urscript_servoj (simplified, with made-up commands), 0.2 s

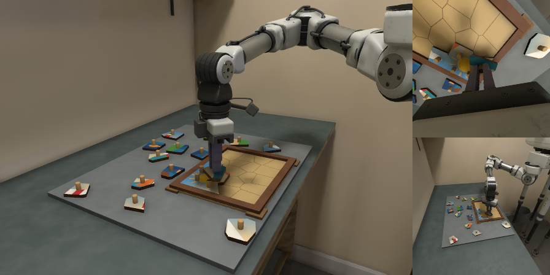R joints 49 102 -97 130 95 -77 31, 598 95 85, 0 0 -100, -74 67 0, 10. Torso joints 633. Base. Camera 294 650 390, 48 -81 -35, -86 -50 -1
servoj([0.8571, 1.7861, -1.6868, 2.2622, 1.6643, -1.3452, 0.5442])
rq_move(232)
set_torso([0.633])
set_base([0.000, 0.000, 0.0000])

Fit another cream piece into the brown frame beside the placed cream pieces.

servoj([0.8884, 1.8017, -1.6853, 2.3222, 1.6617, -1.3307, 0.7559])
rq_move(255)
set_torso([0.631])
